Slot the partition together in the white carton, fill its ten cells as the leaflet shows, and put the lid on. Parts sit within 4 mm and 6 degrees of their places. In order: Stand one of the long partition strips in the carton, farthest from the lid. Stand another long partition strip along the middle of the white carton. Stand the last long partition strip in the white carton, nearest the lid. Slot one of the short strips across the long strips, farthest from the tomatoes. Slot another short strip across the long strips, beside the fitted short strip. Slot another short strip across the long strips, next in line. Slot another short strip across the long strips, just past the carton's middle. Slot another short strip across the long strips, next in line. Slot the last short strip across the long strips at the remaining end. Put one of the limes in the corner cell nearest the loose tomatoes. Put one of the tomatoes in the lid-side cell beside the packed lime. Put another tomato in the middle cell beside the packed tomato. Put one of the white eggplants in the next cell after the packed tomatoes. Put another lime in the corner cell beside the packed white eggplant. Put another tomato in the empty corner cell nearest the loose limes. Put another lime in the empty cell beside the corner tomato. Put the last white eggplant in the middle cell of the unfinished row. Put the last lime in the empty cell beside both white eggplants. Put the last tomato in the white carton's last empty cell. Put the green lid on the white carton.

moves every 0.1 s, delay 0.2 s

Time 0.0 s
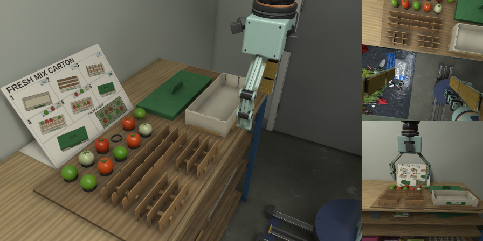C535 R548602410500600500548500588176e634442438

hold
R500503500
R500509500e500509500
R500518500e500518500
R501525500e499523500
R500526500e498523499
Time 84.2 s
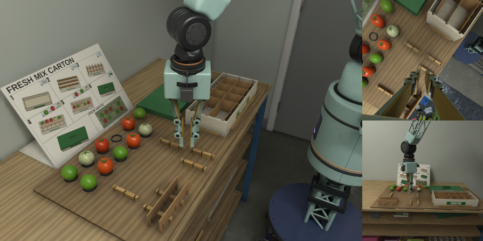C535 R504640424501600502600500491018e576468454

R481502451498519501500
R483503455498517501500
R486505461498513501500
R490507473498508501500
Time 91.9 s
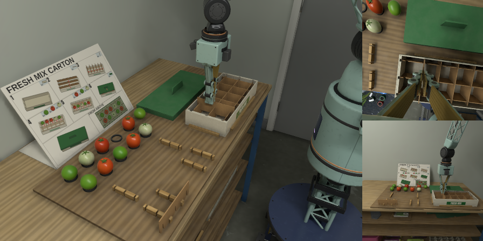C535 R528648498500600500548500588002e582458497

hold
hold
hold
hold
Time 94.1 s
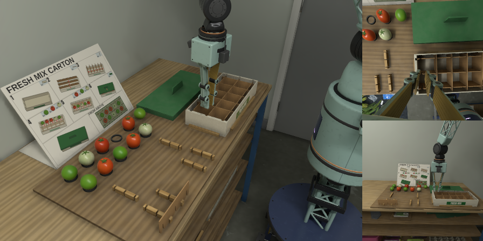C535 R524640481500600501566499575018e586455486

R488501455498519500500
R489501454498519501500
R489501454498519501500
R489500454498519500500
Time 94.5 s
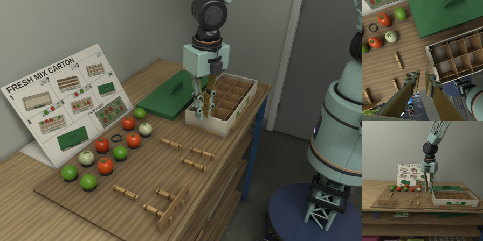C535 R519640462500600502585499553018e584458475

R488500454498518500500
R488501455498518501500
R488501455498519501500
R488501454498519501500
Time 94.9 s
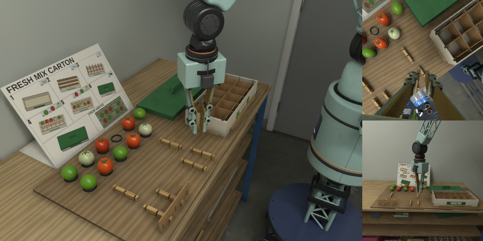C535 R514640442501600502596499527018e581462464

R488501454498519501500
R489501455498519501500
R488500455498519500500
R488500455498518500500
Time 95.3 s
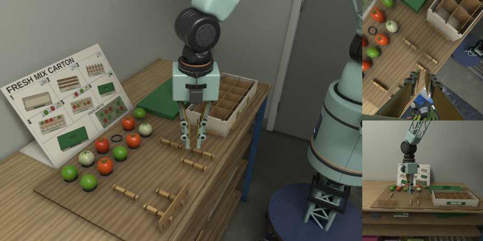C535 R509640423500600502600500499018e579466453

R488502455499518501500
R489501455499518501500
R489503457498517501500
R490505463498515501500
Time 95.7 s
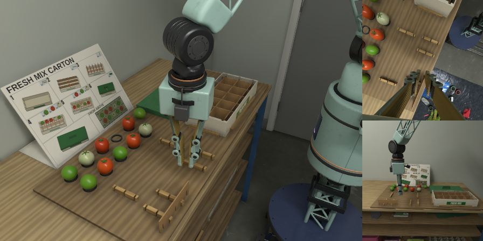C535 R504640404501600502596500471018e577472443

R493507474498509501500
R496508486
R498506495
R500502499
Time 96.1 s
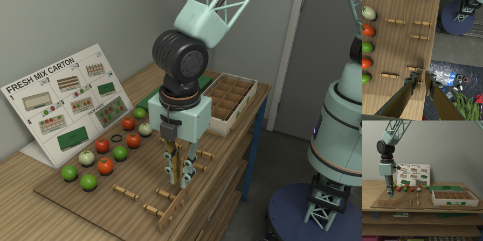C535 R500642388501600502587500451018e574479434

hold
hold
hold
hold
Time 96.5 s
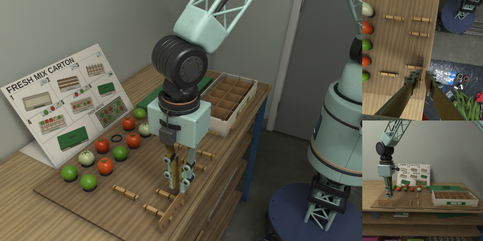C535 R500643387500600500588500452018e573480433

hold
R500503500
R500507500
R500513500
R500517500
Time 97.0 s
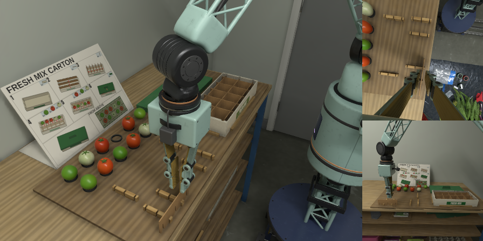C535 R500644387500600500588500452018e573480433

R500516500
R500513500
R500508500
R500506500
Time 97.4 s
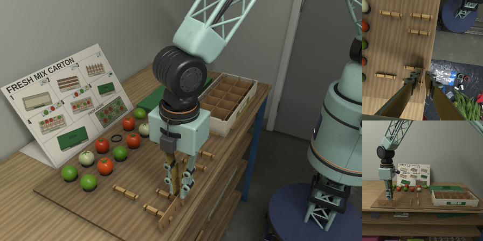C535 R500650387500600500588500452018e571483432

hold
R500501500
hold
R500500500500500500482
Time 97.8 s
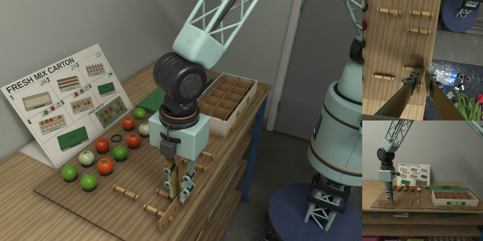C535 R500653387500600500588500452018e570484431

hold
hold
hold
hold
hold
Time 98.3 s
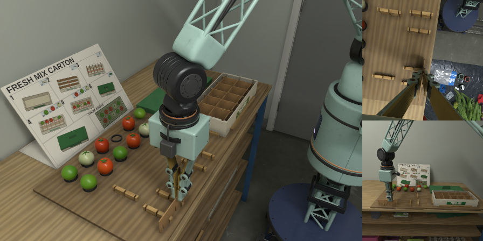C535 R499653387500600500588500452002e570484431

hold
hold
hold
hold
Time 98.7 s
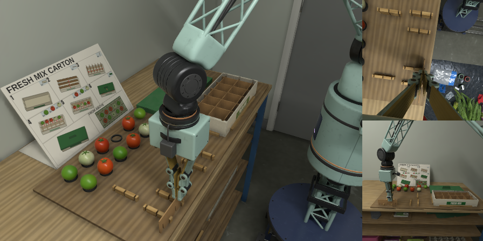C535 R500653387500600500588500452002e570484431

R500492500
R500481501
R501466503
R502458507500499500500
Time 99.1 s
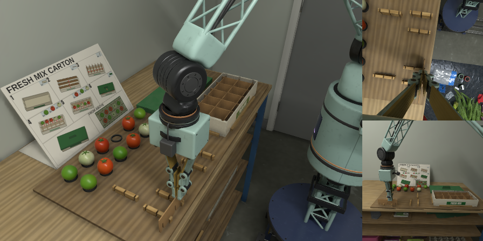C535 R499651387500600500588500452002e570483431

R505462519501495499500
R507473530501490499500
R507484537501485499500
R508489540501482499500
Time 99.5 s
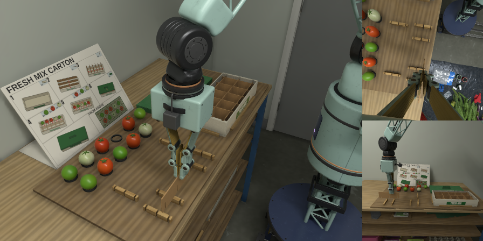C535 R501635392499600500590501456002e577474437

R508494541501481499500
R508497541501481499500
R509499541502481499500
R509500542502481499500
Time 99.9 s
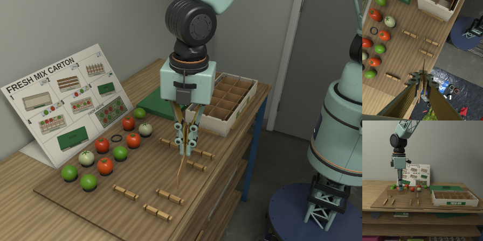C535 R505631409499600499598501482002e582466448

R509500542502481499500
R509500542501480499500
R509500541501481500500
R508500541502481500500
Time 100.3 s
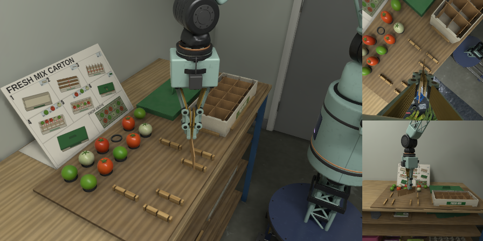C535 R508630427500600499599500511002e584462458

R509500541502481500500
R509500541502481499500
R509500542501481499500
R509499541501481499500
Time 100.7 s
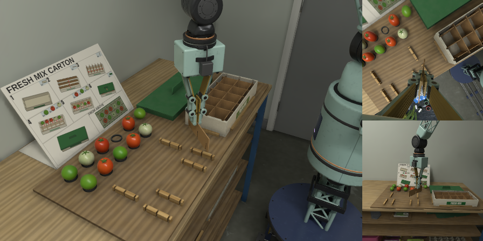C535 R512631444499600499592501539002e587458467

R509500541502481500500
R508501541502481500500
R509500541502481500500
R508500541502481500500
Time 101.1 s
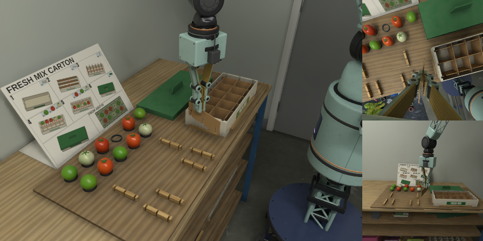C535 R516631462500600499577501563002e589455477

R509503539502482499500
R508506536502483499500
R505509524502488500500
R502510512502493500500
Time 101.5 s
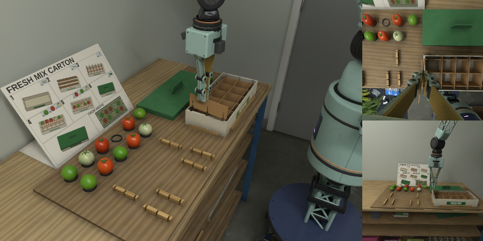C535 R520631479500600499556501583002e591453486

R500507503502497500500
R500503500
hold
hold
